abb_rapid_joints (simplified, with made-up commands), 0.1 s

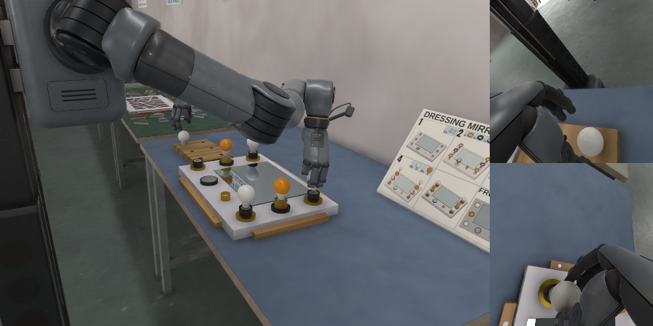R joints 54 32 -57 80 63 -102 168, 600 -116 109, 12 39 -91, -44 -80 -40, 35, tips 16 18 123, 26 71 124, 6 67 124, -13 42 57. L joints 50 81 -73 72 119 -91 -143, 432 528 117, 5 5 -100, 74 67 7, 67, tips 17 -5 123, 27 -89 124, 6 -88 124, -13 -40 67. Torso joints 739. Base. Camera 19 -869 507, 41 84 -36, 90 -44 1
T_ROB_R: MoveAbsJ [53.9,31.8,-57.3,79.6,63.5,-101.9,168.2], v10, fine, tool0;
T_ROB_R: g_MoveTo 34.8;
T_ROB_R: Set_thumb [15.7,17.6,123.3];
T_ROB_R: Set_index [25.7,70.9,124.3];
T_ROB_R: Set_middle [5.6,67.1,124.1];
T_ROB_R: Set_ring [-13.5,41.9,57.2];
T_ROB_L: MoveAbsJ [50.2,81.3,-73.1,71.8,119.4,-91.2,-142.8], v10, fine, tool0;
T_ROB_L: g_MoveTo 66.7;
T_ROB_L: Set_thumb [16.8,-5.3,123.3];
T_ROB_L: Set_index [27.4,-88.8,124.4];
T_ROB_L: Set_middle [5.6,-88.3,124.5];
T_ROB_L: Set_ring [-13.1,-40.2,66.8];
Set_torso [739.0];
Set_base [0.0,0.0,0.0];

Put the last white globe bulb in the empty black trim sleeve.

T_ROB_R: MoveAbsJ [54.1,31.7,-57.4,79.1,63.4,-102.0,167.7], v20, fine, tool0;
T_ROB_R: g_MoveTo 19.9;
T_ROB_R: Set_thumb [19.7,35.6,120.3];
T_ROB_R: Set_index [24.7,63.9,123.3];
T_ROB_R: Set_middle [5.6,60.1,122.1];
T_ROB_R: Set_ring [-13.5,42.9,56.2];
T_ROB_L: MoveAbsJ [49.7,80.2,-73.1,70.5,119.1,-90.7,-143.3], v60, fine, tool0;
T_ROB_L: g_MoveTo 62.7;
T_ROB_L: Set_thumb [16.8,-8.3,123.3];
T_ROB_L: Set_index [27.4,-85.8,124.4];
T_ROB_L: Set_middle [5.6,-86.3,124.5];
T_ROB_L: Set_ring [-13.1,-40.7,66.7];
